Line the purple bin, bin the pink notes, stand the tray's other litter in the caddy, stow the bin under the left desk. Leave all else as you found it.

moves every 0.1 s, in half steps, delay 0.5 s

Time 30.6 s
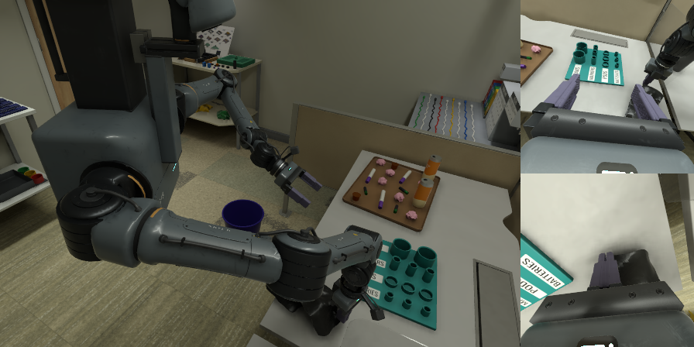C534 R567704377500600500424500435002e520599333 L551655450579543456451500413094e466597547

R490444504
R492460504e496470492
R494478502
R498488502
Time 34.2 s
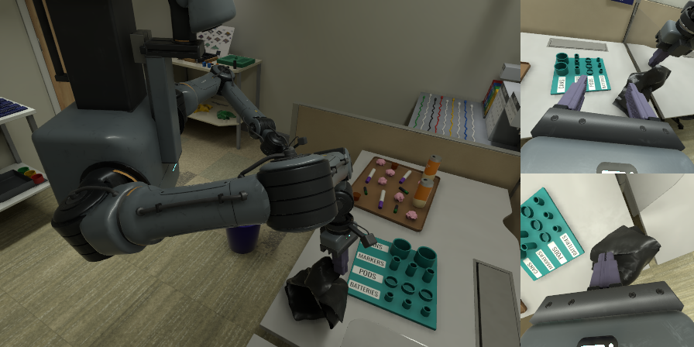C534 R558657380523595480431501428002e514559335 L553643444564538433429498430070e465592548

R488434500486494482500e451440537 L506462484496526498500
R488432498486494482500e451444531 L506460484496528498500
R488432498486492482500e447446531 L504462484496528498500
R490432498488492482500e441446531 L504462482496526496500
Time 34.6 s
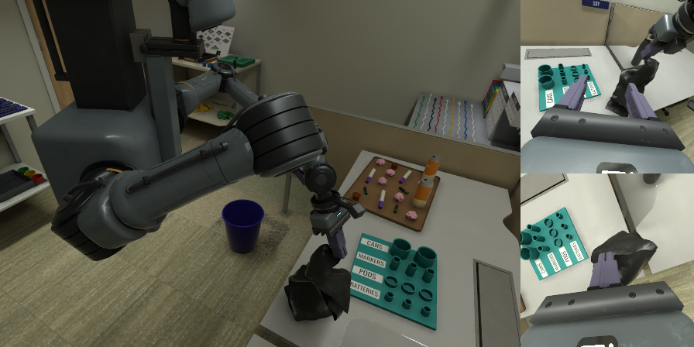C534 R555643380537588470435502424002e506543344 L554634441550535421416497446070e467589547

R488434496488494484500e447454525 L504462484496526496500
R488434496488494484500e454464515 L504462484496526498500
R490432498488494482500e444462519 L504462486496526498500
R490432498488494482500e433460528 L504462486496526498500
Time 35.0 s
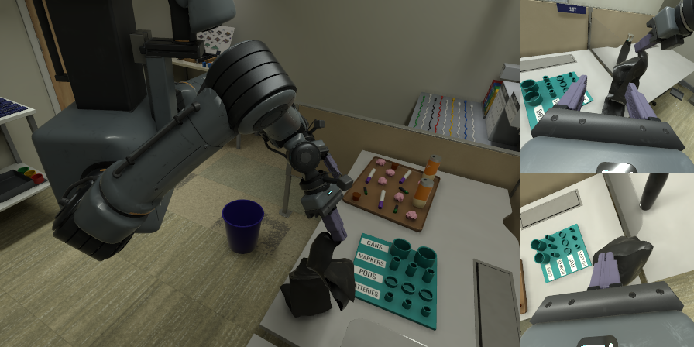C534 R553628380550578463440502420002e495530351 L555626437533533411407497464070e472586545

R488432498488494484500e436466520 L504462486496526498500
R488432498488494484500e446474509 L504468486496522498500
R488434498488494484500e454478505 L502474488498518498500
R490448498492496486500e464484503 L500480492498514498500
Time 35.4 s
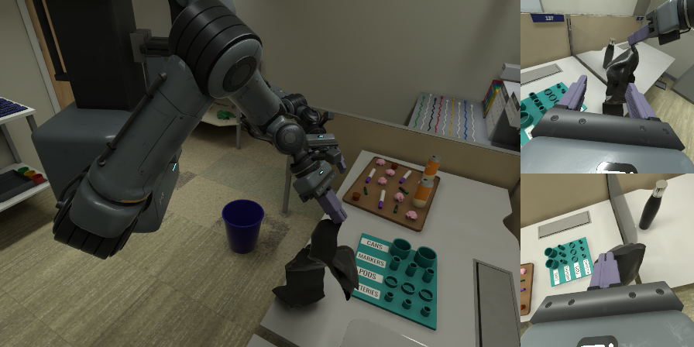C534 R550613380562567459444502417002e483521356 L555618434515529406401498484070e478584541

R494464500494496490500 L502484496498510500500
R498478500496498494500 L502492498498506500500
R500488500 L500494498500504500500
L502498500500502500500
